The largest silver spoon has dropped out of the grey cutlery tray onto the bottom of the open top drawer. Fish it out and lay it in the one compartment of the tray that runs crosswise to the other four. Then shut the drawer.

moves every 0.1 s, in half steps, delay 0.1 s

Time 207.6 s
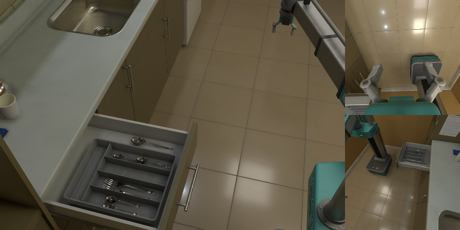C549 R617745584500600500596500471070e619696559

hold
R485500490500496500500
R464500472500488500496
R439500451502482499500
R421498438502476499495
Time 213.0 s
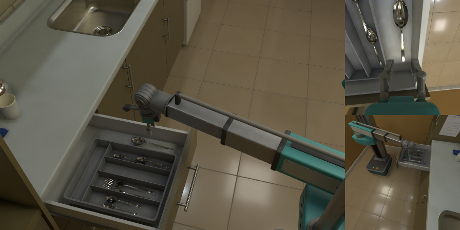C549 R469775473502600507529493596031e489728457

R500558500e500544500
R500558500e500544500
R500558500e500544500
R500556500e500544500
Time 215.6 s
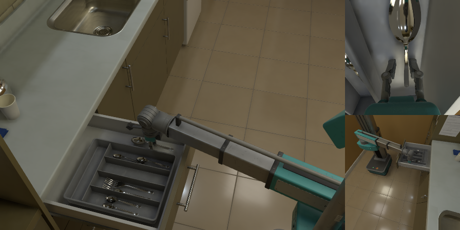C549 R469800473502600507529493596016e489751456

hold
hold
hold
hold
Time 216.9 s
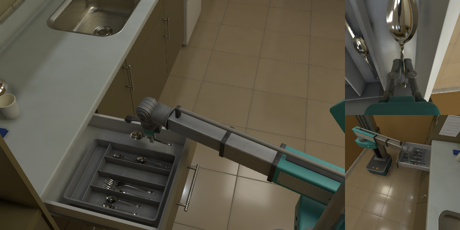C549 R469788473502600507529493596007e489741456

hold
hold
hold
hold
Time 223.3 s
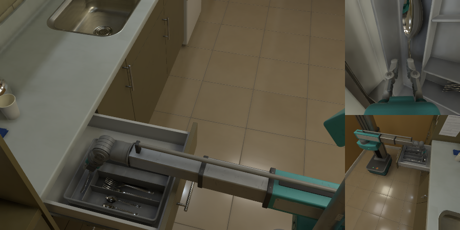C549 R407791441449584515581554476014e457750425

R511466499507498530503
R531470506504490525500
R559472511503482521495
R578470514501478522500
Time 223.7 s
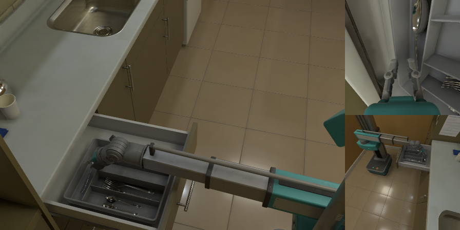C549 R413784441430569516567572483017e474750425

R587468517500474525492
R589464517500474525500
R589464517500474525500
R587462517500472525500
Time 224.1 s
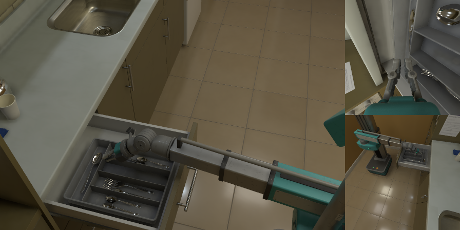C549 R432777445417555503555583494006e498750434

R587462517500472525494
R588462516502472524500
R592462514502474524500
R597470506501480518500
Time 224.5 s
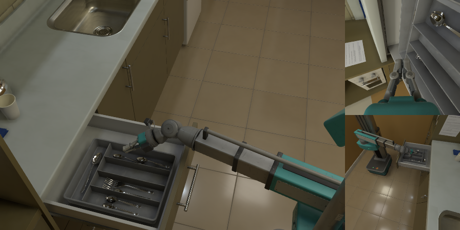C549 R449770448410541487541591503000e514750441

R602480495500488512500
R603490485501494506500
R603496480
R602500479
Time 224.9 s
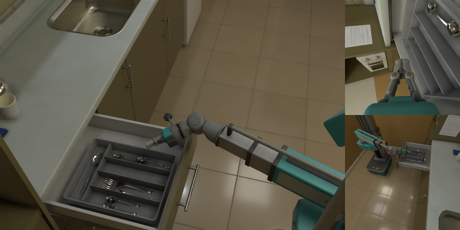C549 R471766447408532478531595508000e536750443

R601500477
R602500479
R600502479499500498500
R599510480501500493500
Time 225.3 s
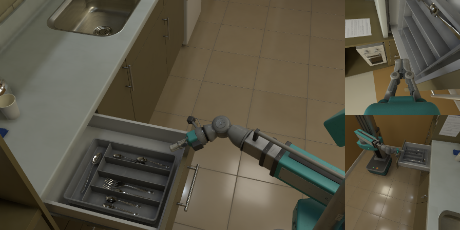C549 R493766442408532478531595508000e557750437

R588518482502500487500
R555522488504500486500
R519522497504500486500
R498514501501500490500
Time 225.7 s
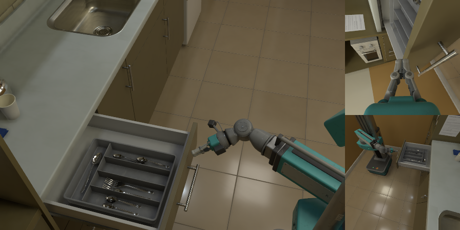C549 R511769439411539479538592510000e573750431

R496506502
hold
hold
hold
R500510500e500510500
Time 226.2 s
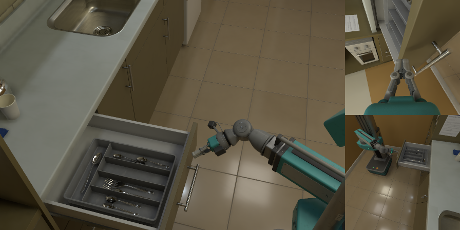C549 R511771439412542479541591510000e572750432

R500526500e502526499
R500542500e499538498
R500552500e499544498
R500556500e499546498
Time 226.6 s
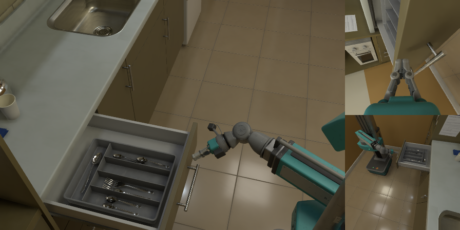C549 R511776439412542479541591510000e572755432

R500550500e500544500
R500538500e502544499
R500522500e502526499
hold
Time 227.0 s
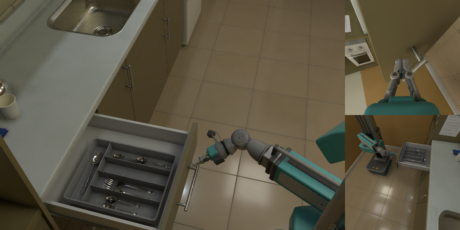C549 R511786439412543479541591510000e572765432

hold
hold
hold
R490498503
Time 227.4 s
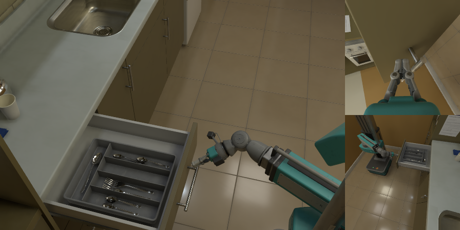C549 R511786439412542479541591510000e572766432

R481498506
R473500508
R471500509
R459500513
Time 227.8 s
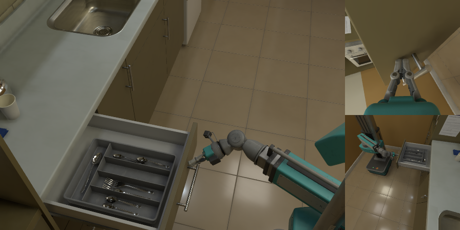C549 R506786440412542479541591510000e568766433

R442500518
R424500523
R412500527
R400500529
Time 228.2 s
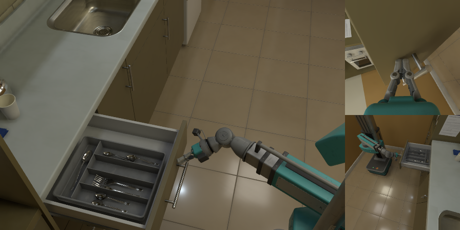C549 R492786444412542478541591510000e554766439

R395500532
R395500532
R395500532
R395500532
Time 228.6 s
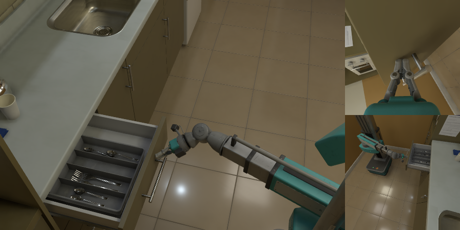C549 R473786450412542478541591510000e538766444

R395500532
R395500532
R395500532
R395500532
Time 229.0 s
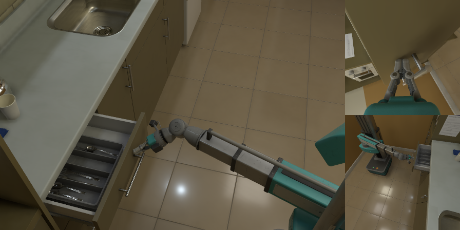C549 R448786457412542478541591510000e512766453

R395500532
R395500532
R395500532
R401500531
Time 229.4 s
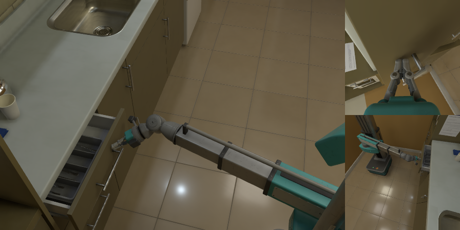C549 R426786464412542478541591510000e490766460

R407500530
R420500525
R432500521
R447498515
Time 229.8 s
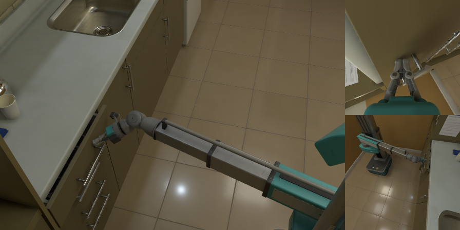C549 R410786469412542479541591510000e477766465

R457498512
R469498510
R476498506
R482498505
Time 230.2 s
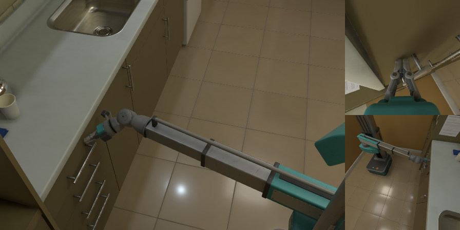C549 R402786471412542479541591510000e467766468

R489500504
hold
hold
hold
R500498500
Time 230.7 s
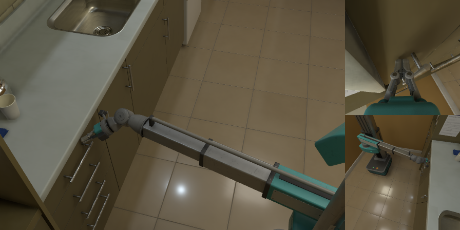C549 R400786472412542479541591510000e464766469

R504498500
R526500493
R553500485
R578498476
R590498474500500500540
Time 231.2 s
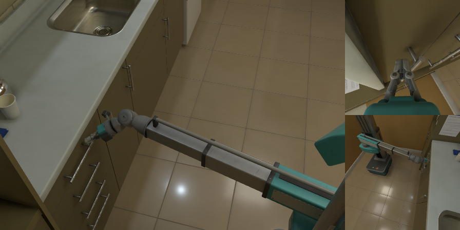C549 R407786470412542479541591510000e474766466

R592498473500500500540
R584500475500500500540
R566500480502500499540
R550500487500500500540
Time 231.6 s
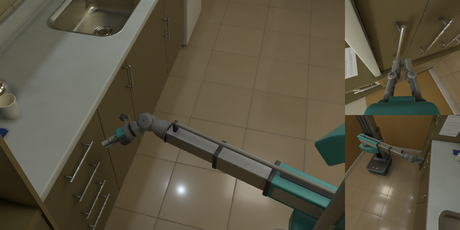C549 R424786464412542479541591510010e489766461

R526500493499500498540
R508500498500500500540
R498500501500500500535
hold
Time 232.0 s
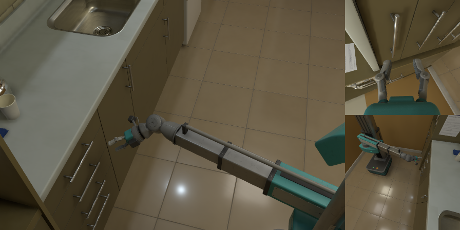C549 R431786462412542479541591510049e495766459

hold
hold
hold
hold
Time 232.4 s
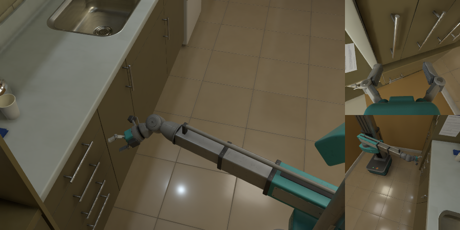C549 R431786463412542479541591510070e495766459

hold
hold
hold
hold
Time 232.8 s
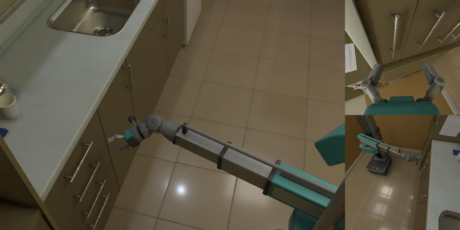C549 R431786463412542479541591510070e495766459

hold
hold
hold
hold
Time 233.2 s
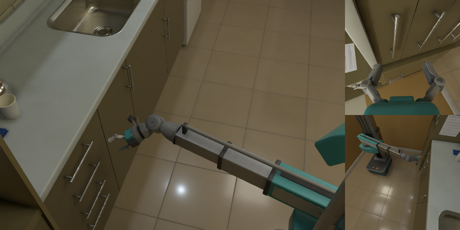C549 R431786463412542479541591510070e495766459

done
